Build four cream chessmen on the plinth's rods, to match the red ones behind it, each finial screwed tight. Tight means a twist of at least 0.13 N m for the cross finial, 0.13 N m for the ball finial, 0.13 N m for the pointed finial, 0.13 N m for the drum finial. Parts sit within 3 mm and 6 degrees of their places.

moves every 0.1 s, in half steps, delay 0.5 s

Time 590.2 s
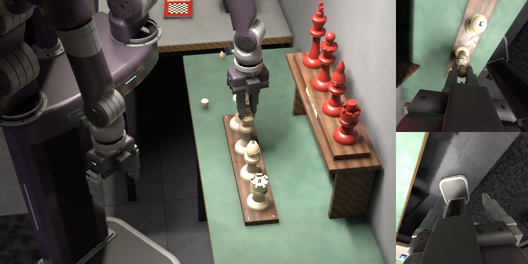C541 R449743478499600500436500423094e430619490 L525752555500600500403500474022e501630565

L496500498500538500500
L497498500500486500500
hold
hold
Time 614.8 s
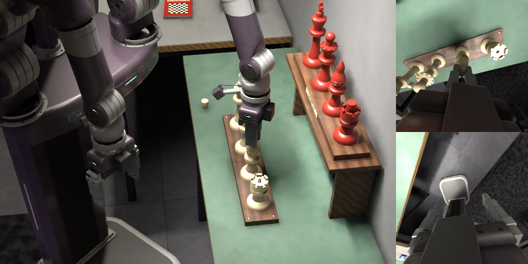C541 R449743478499600500436500423094e430619490 L528756530499600500452500412017e501637550

L498498497499614498500
L498498497499612498500
L498498497499612498500
L498498497499612498500
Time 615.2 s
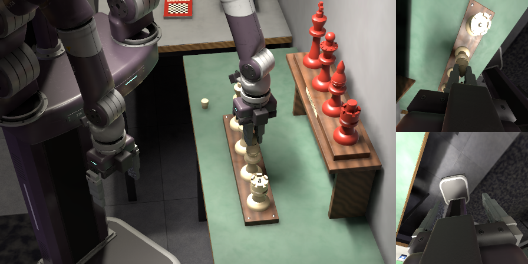C541 R449742478499600500436500423094e430619490 L528756530500600500402500479017e501637550

L498498497499614498500
L496498498499614498500
L496498498499610498500
L496498498499592498500
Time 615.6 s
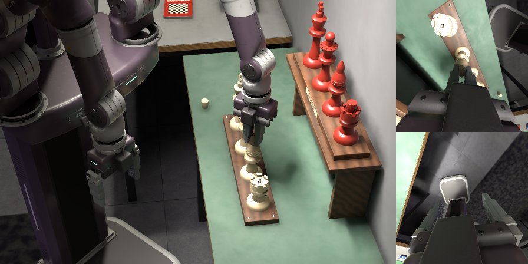C541 R449742478499600500436500423094e430619490 L528756530500600500420499560017e501637550

L496498498500572500513
L496498498500542500500
hold
hold
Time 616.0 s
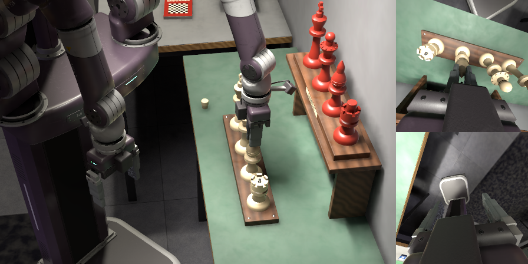C541 R449743478499600500436500423094e430619490 L528756530500600500492500600017e501637550

L498498501500494500500
L498498501500472500500
L498498501500444500500
L498500501500416500500
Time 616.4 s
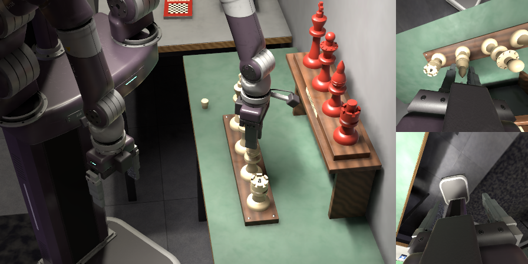C541 R449743478499600500436500423094e430619490 L528756529500600500536500593030e501637550

L498500501500396500500
L498498501500388500500
L498498501499388498500
L498498501499388498500
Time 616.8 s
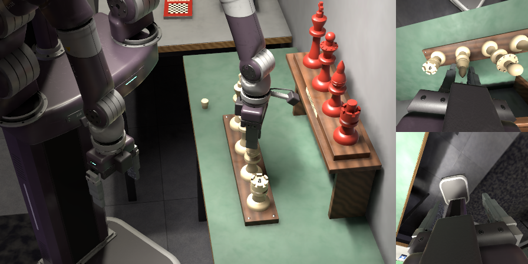C541 R449743478499600500436500423094e430619490 L528756529500600500522500598030e501637550

L497498502498388501500
L498498501498388501500
L498498501500388500500
L497498500500388500500
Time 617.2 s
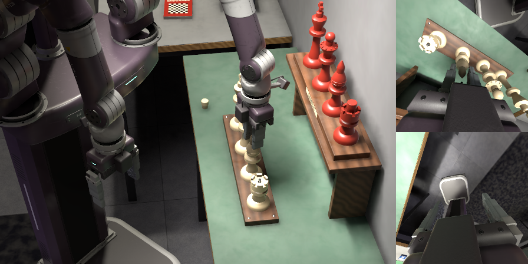C541 R449743478499600500436500423094e430619490 L528756529500600500447500585030e501638550

L497498500498386501500
L498498501498388501500
L498498501498390501500
L498498501498386501500
